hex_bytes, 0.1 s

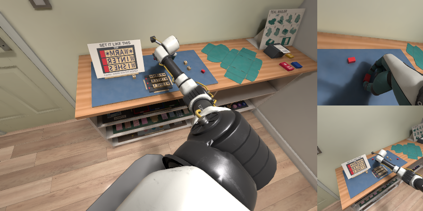R 74 534 712, -19 98 8, 38 0 93, 12, tips 15 28 125, 15 65 126, 7 43 74, -10 40 66, -21 39 60. Base. Head -47 52. Camera 567, 6 83 56, 100 -7 0

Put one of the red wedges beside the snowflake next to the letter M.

800800800800800800FFF8018217FA8077D57FC800800800800800800800800800800800800800800
